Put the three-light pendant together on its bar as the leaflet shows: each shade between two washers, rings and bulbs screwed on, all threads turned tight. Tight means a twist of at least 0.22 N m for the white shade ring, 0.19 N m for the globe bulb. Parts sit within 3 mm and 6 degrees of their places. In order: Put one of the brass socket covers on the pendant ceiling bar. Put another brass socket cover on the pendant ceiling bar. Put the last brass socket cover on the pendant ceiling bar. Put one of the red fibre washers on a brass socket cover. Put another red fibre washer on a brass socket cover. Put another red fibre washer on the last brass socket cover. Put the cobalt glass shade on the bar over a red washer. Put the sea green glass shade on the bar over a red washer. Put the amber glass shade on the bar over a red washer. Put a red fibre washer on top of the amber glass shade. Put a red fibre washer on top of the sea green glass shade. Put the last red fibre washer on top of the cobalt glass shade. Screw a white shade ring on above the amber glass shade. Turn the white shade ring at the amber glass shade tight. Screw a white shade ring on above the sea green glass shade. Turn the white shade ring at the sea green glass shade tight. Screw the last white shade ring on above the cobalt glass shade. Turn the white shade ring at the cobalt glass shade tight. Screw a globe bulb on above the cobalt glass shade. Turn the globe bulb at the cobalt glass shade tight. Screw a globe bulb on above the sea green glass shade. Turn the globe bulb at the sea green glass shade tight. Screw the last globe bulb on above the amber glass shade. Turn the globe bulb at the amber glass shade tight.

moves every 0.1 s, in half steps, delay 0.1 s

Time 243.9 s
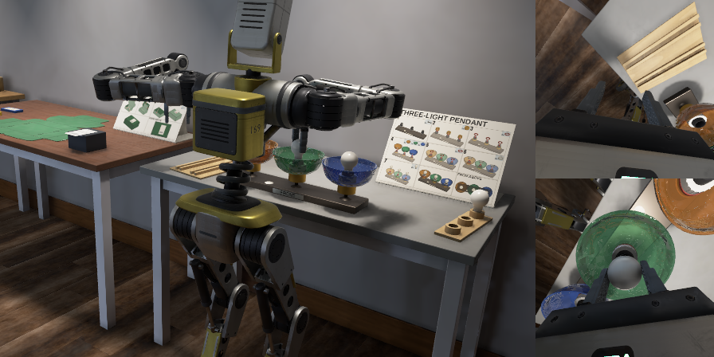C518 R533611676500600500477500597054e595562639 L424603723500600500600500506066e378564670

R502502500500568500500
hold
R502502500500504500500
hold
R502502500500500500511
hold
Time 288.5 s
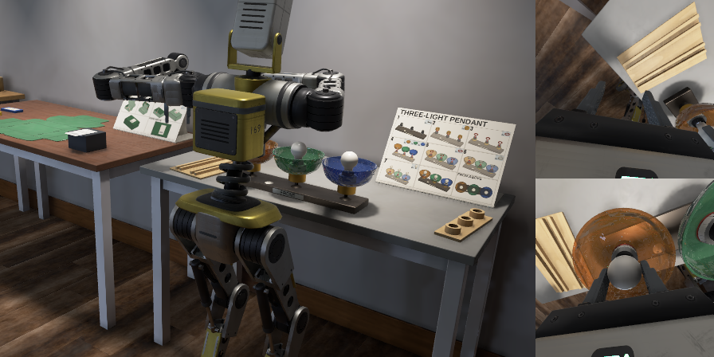C518 R494612701500600500582500442054e553555660 L424603723500600500600500506066e378564670

R500500500500496500500
R500500500500508500496
R500500500500544500500
R500500500500584500500
R500500500500604500500
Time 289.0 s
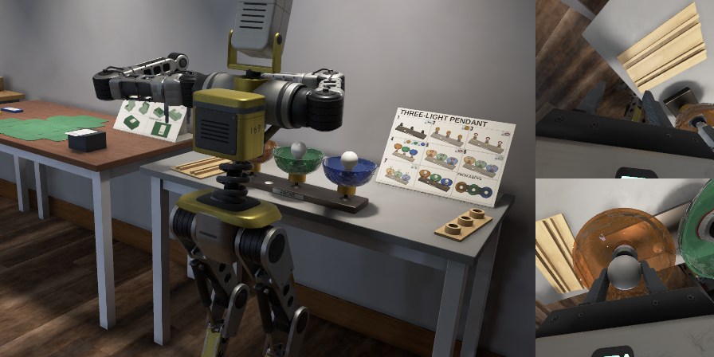C518 R494612701500600500570500429054e553555660 L424603723500600500600500506066e378564670

R500500500500606500500
R500500500500606500500
R500500500500606500500
R500500500500606500500
R500500500500608500500
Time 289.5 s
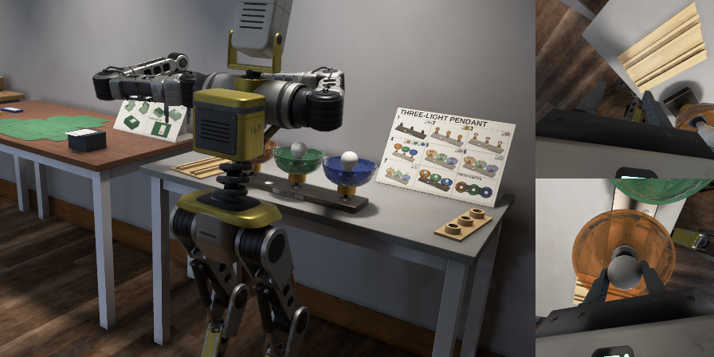C518 R494612701500600500479500402054e553553660 L424603723500600500600500506066e378564670

R500500500500608500500
R500500500500606500500
R500500500500606500500
R500500500500606500500
R500500500500606500500
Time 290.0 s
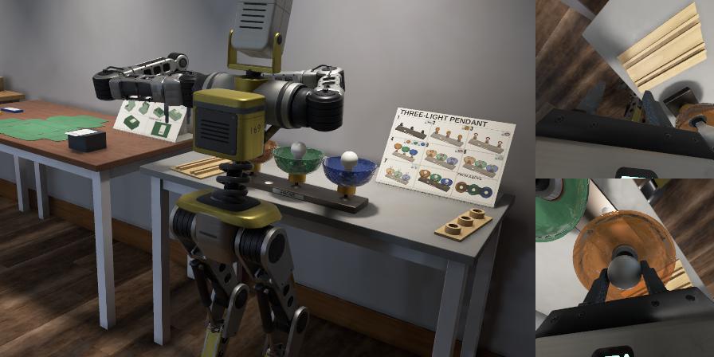C518 R494613701500600500406500465054e553551659 L424603723500600500600500506066e378564670

R500500500500608500500
R500500502500608500500
R500500502500606500500
R500500500500606500500
R500500500500606500500
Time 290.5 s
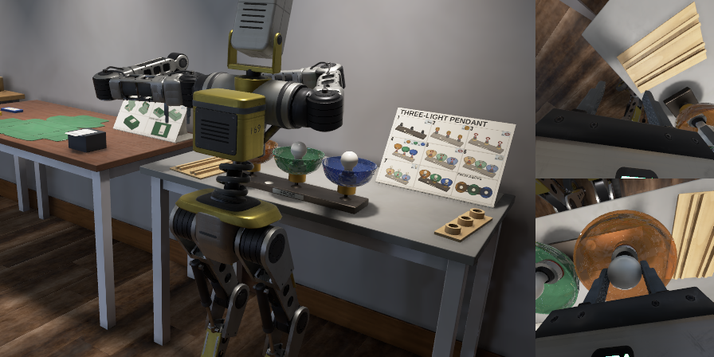C518 R494613701500600500420500559054e552549659 L424603723500600500600500506066e378564670

R502500500500598500500
R502500500500586500500
R502500502500566500500
R500500502500544500500
R500500500500524500500
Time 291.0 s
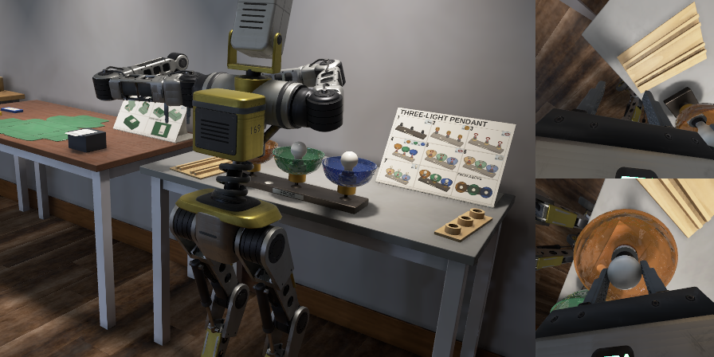C518 R494613701499600500479500598054e552546659 L424603723500600500600500506066e378564670

hold
hold
R502500500500504500511
hold
R500500500
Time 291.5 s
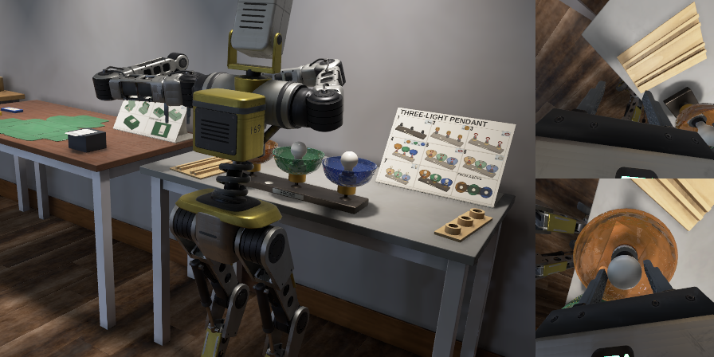C518 R494613701499600500489500599065e552546659 L424603723500600500600500506066e378564670

hold
R500496500
R500474500
R502450498
R514430488500496500500
R528420476500490498500
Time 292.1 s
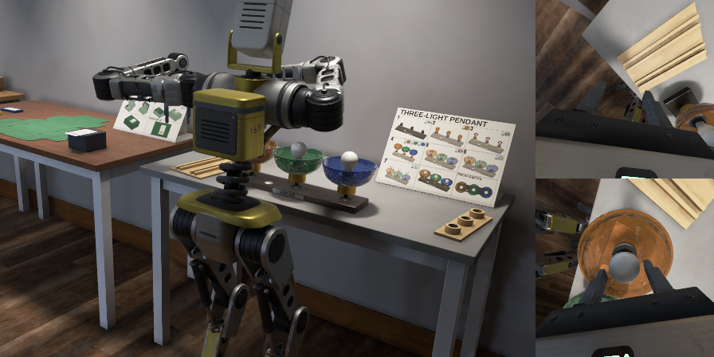C518 R494609701499600500490500599065e552543658 L424603723500600500600500506066e378564670

R544422462500488500500
R558432452498488500500
R565436447498488500500
R563438447500486500500
R563440447498486500500
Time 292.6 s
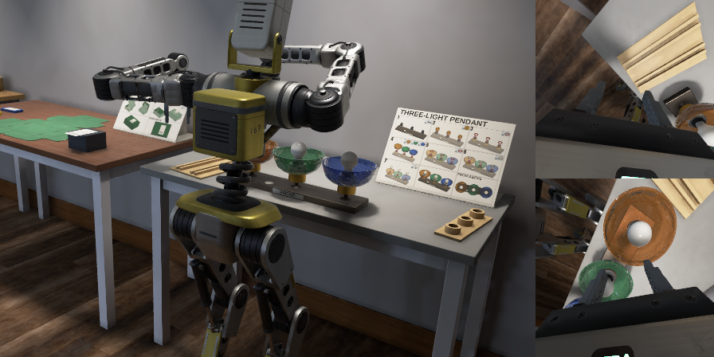C518 R505589692500600500481500598065e567531650 L424603723500600500600500506066e378564670

R560444449498488500500
R546458461498492500500
R530472474498494500500
R514488488
R505496497
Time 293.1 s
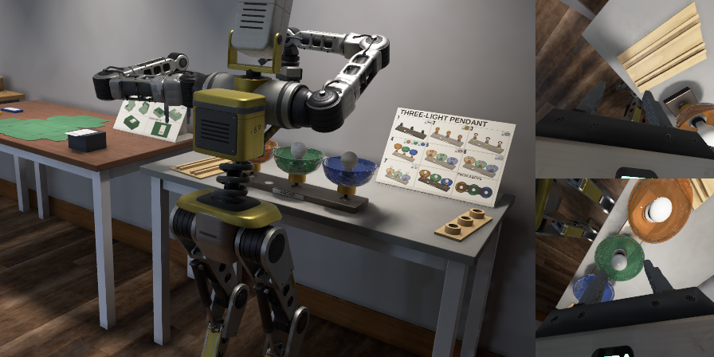C518 R520575679500600500470500595065e581526639 L424603723500600500600500506066e378564670

hold
hold
hold
hold
hold
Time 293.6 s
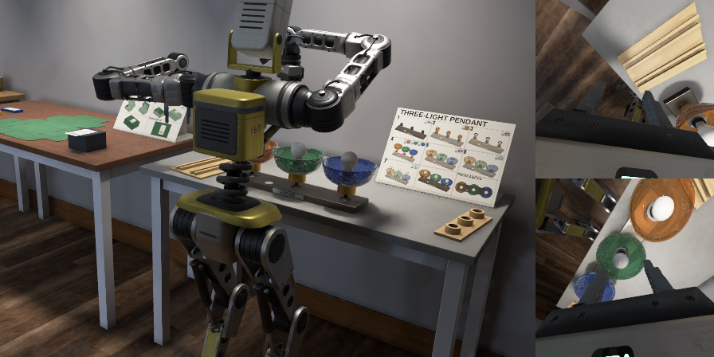C518 R521574679500600500470500595065e581526639 L424603723500600500600500506066e378564670

hold
hold
hold
hold
hold
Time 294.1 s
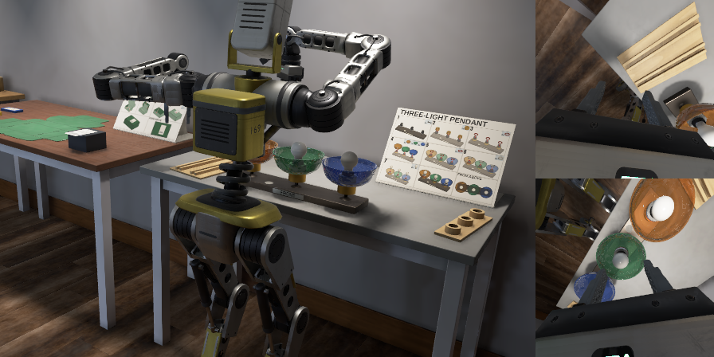C518 R521574679500600500470500595065e581526639 L424603723500600500600500506066e378564670

done
